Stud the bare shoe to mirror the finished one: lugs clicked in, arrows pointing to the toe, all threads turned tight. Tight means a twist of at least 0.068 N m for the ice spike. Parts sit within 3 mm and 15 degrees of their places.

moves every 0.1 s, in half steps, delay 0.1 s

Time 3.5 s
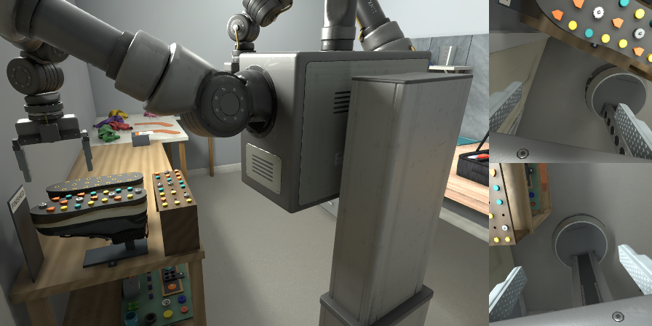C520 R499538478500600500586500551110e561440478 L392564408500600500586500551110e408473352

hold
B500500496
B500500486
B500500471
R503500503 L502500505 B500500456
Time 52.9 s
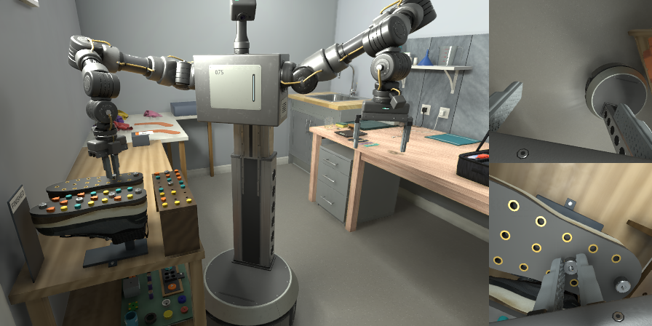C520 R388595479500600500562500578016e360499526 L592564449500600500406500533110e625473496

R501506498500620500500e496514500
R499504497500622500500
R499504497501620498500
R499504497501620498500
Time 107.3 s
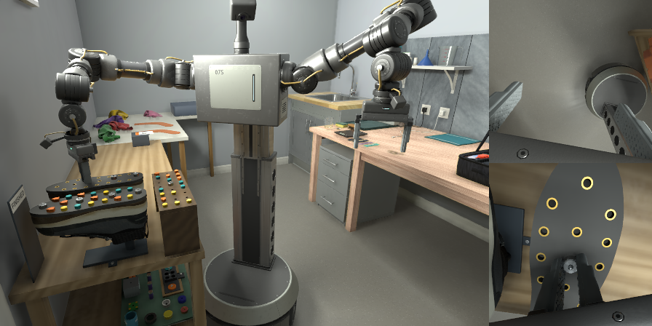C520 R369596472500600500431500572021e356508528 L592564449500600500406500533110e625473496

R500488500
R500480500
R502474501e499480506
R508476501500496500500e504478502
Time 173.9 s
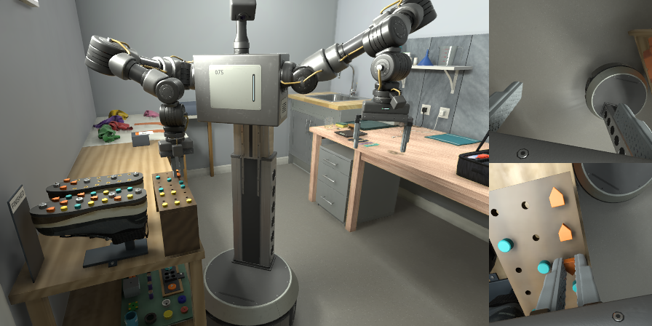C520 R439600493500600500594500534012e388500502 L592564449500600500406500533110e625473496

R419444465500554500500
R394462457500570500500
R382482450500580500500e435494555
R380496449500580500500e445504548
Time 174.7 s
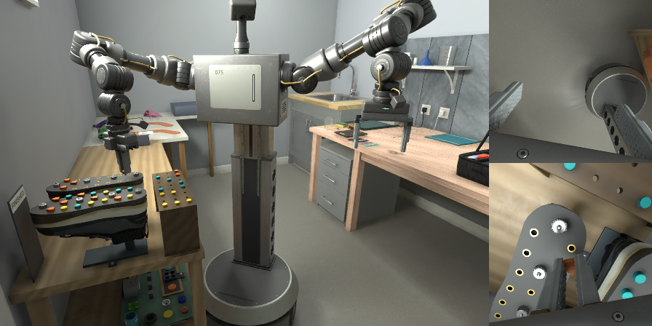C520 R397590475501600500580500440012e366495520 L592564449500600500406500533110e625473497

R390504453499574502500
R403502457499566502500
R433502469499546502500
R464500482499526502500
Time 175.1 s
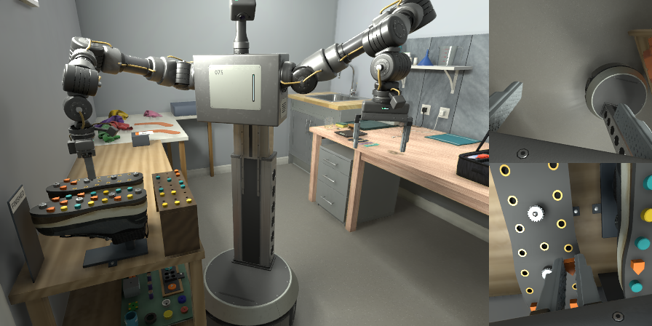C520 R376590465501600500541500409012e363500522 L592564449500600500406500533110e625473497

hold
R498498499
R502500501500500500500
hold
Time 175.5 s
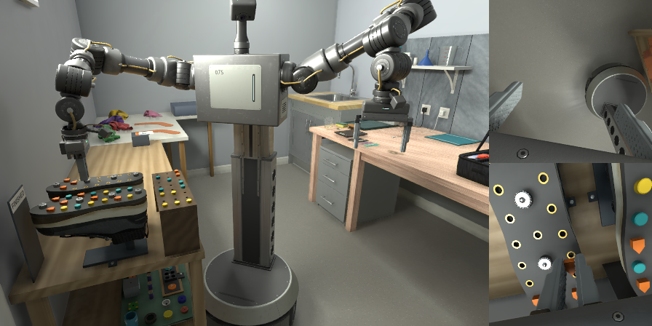C520 R373590464500600500535500406012e364501521 L592564449500600500406500533110e625473496

hold
R500510500500496500500
R500520500500494500500
R500524500
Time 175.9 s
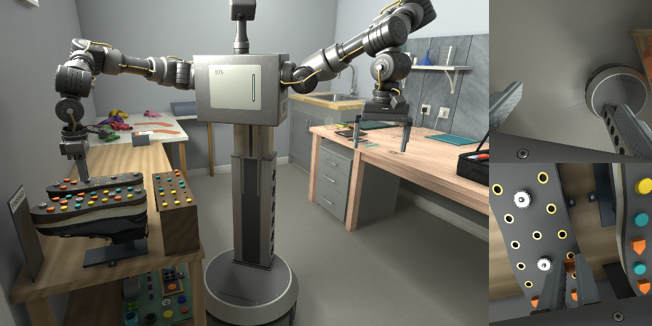C520 R373591464500600500536500407012e364501521 L592564449500600500406500533110e625473496

R501522498
R498516499
R500512500
hold
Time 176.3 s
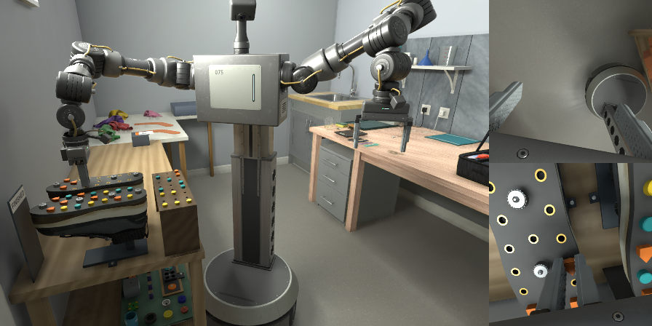C520 R373595464500600500537500407012e364503520 L592564449500600500406500533110e625473496

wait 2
R500500500
hold
R500512500
R500534500
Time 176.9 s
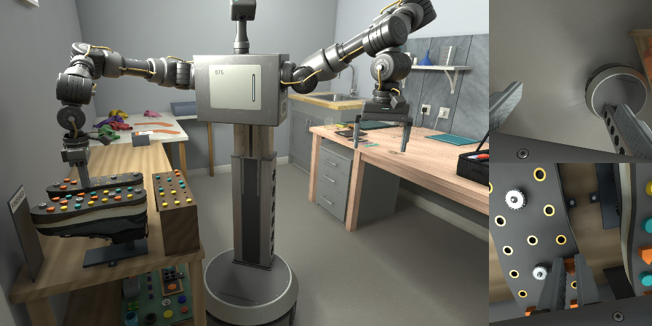C520 R373596464500600500537500407012e364504520 L592564449500600500406500533110e625473496

R500544500
hold
R498528499e501506498
R498506499
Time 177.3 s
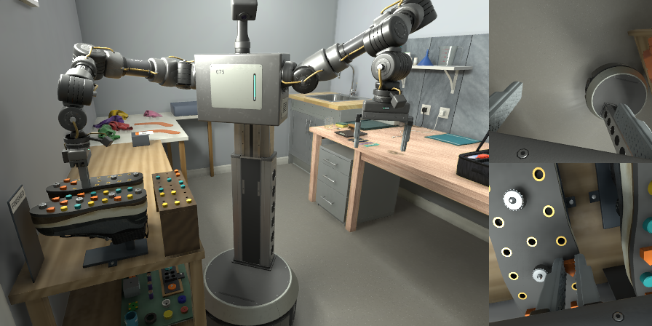C520 R373597464499600499536499407012e364505520 L593564450500600500406500533110e625473496

R498496499
R500494500
hold
hold
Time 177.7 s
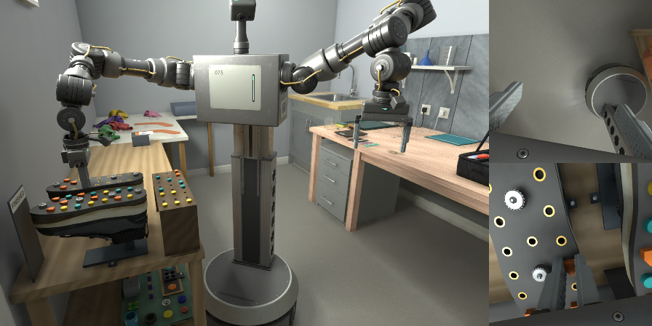C520 R373597464500600500536500407012e364504520 L592564448500600500406500533110e625473496

hold
R500496500500498500510
R500496500500498500504
hold
R500494500
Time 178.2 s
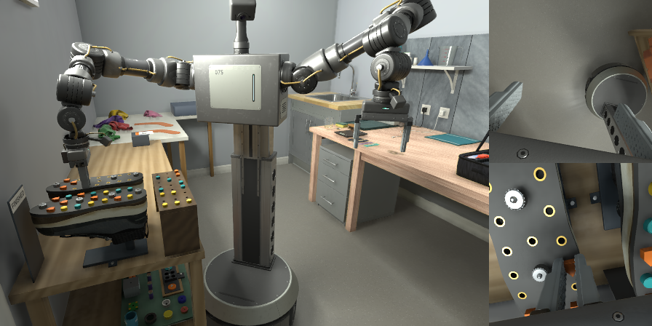C520 R373596464500600500537500407017e364504520 L592564449500600500406500533110e625473497

R500490500
R502482501500498500504
R512476507500492500500
R527476518500480500500
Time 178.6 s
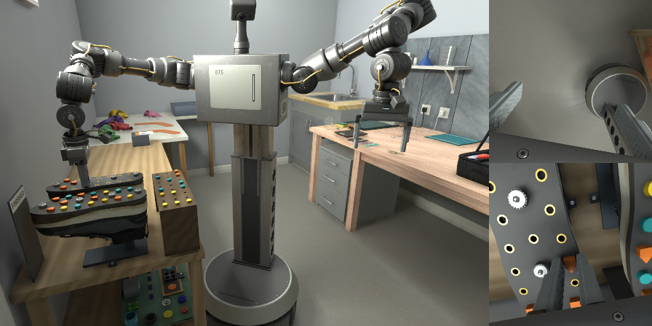C520 R373594464500600500538500407016e364503520 L592564449500600500406500533110e625473496

R555486534500462500500
R580494547500444500500
R594500555500434500500
R597500557500432500500e507482499
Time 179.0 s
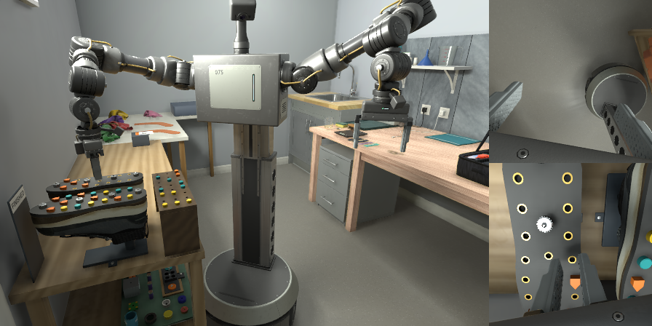C520 R383591470500600500559500419020e363499523 L592564449500600500406500533110e625473496

R601500558500430500500e515480491
R601500558501430498500e522482483
R601504558501430498500
R602506557501430498500
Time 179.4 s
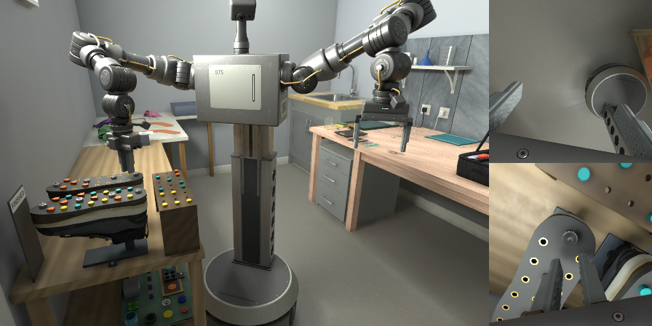C520 R403591482500600499590500457020e365495522 L592564449500600500406500533110e625473496

R599514558500430500500
R599522558502430501500
R594526555502436501500
R584524547501444498500e563512449
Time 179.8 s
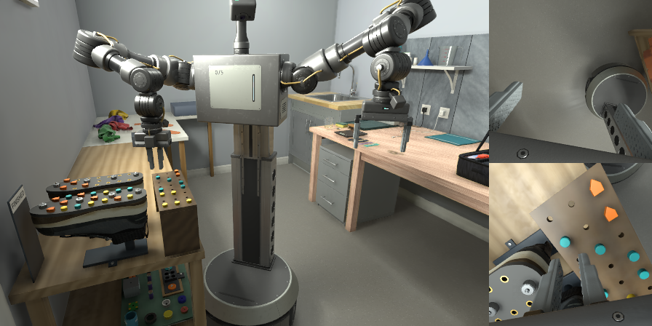C520 R424594493500600499600500505020e374495513 L592564449500600500406500533110e625473496

R558518533501460498500
R531512520501476498500
R510506507
R501502503
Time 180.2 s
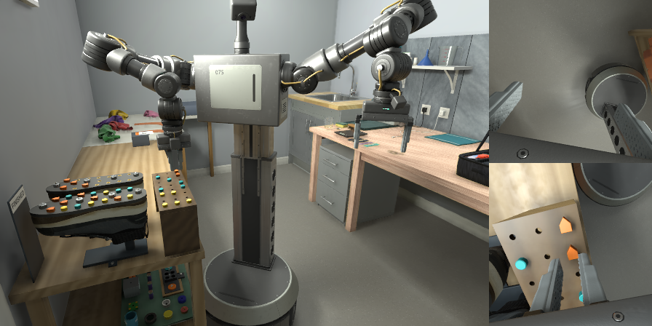C520 R436597501500600500594500535020e384497505 L592564449500600500406500533110e625473496

hold
hold
hold
R500510500
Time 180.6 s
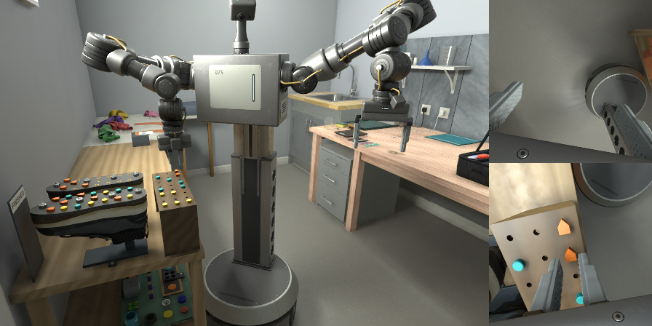C520 R437598501501600500593500536020e384498505 L592564449500600500406500533110e625473496

R500522500
R500526500
R501522498
R500514500
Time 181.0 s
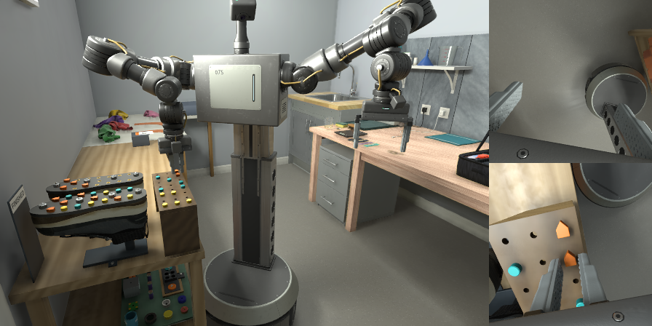C520 R437601501501600500594499535020e384501504 L592564449500600500406500533110e625473496

R499510502499500502480
hold
hold
R500500500
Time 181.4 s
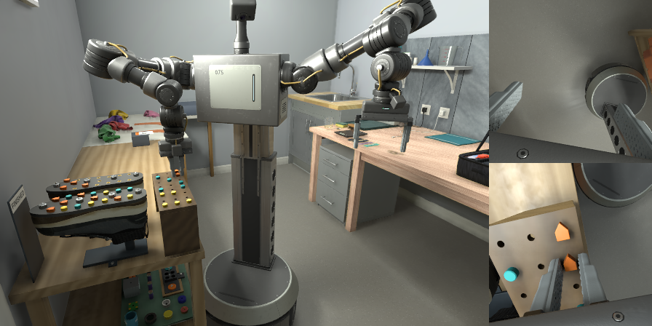C520 R437603501500600500594500535018e385503503 L592564449500600500406500533110e625473496

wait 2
R500498500
R498486499500498500500
R493472497500494500500
R472448488500480500500
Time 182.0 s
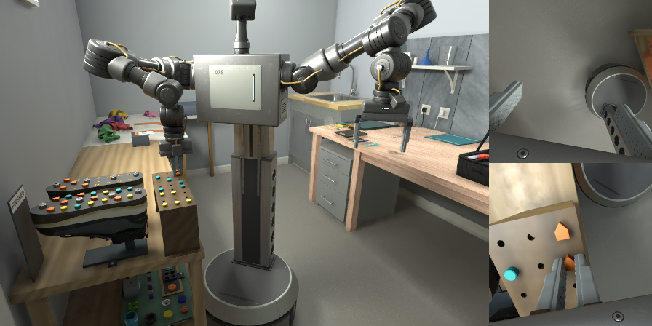C520 R437603501500600500593500536012e385502503 L592564449500600500406500533110e625473496

R448434480500460500500
R414440463500436500500e433448569
R390460453502416501500
R377480447502406501500
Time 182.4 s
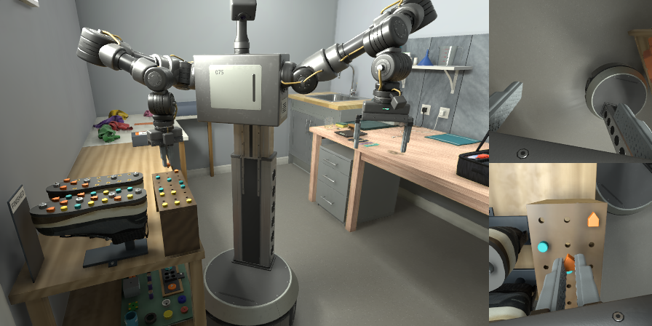C520 R427591497500600499581501559012e376492513 L592564449500600500406500533110e625473496

R377494447500404500500
R376502445500404500500
R376504445499402502500e471502533
R381506447499406502500e485498520
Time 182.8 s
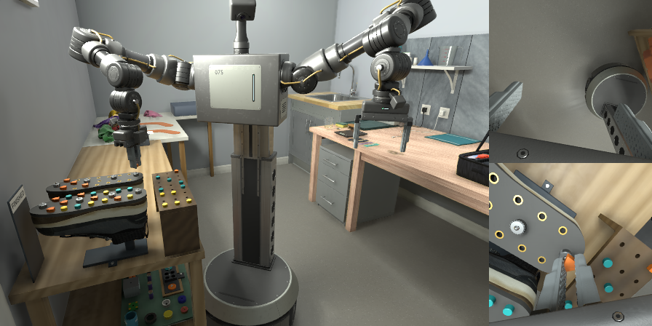C520 R402589486501600500528499596012e364492525 L592564449500600500406500533110e625473496

R394506453497416501500
R423504467499440502500
R454502480499464502500
R484500491499482502500
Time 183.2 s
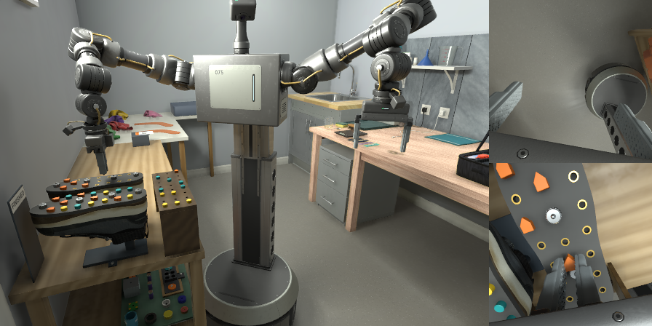C520 R381590477501600500473500596012e361492528 L592564449500600500406500533110e625473496

R496500498
hold
hold
hold
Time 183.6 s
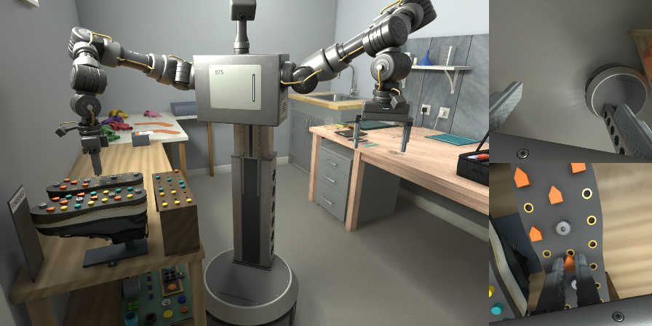C520 R378590475500600500465500594012e361492528 L592564449500600500406500533110e625473496

R502510501
R504520502500498500500
R502524501
R500520500500498500500
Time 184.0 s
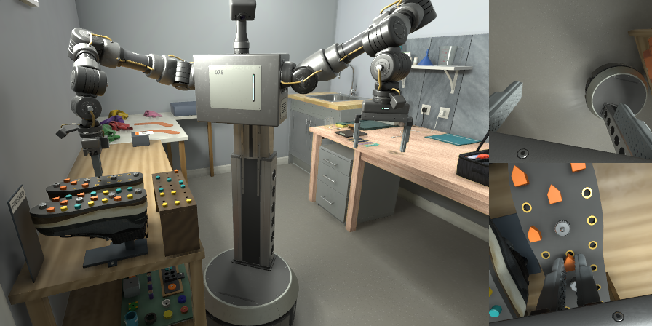C520 R379592476500600500465500594012e361493527 L592564449500600500406500533110e625473496

R500516500
R500512500
R500508500
hold
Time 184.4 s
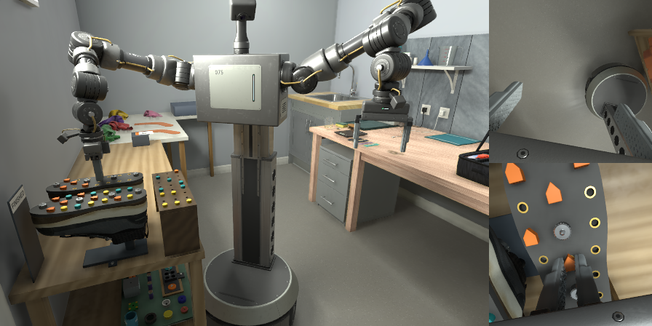C520 R379596475500600500464500593012e361496526 L592564449500600500406500533110e625473496

hold
R500522500
R500542500
R500544500
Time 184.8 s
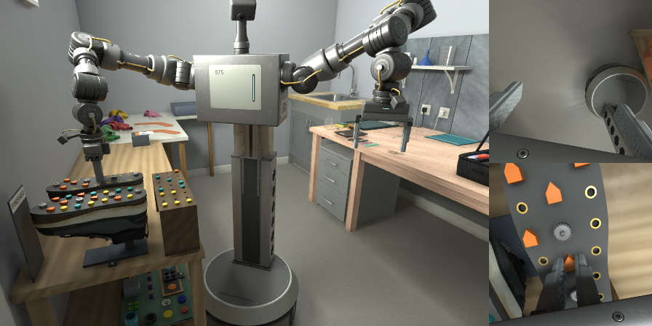C520 R379596475500600500464500593012e361496526 L592564449500600500406500533110e625473496

R500536500
R496506494500500500500
hold
hold
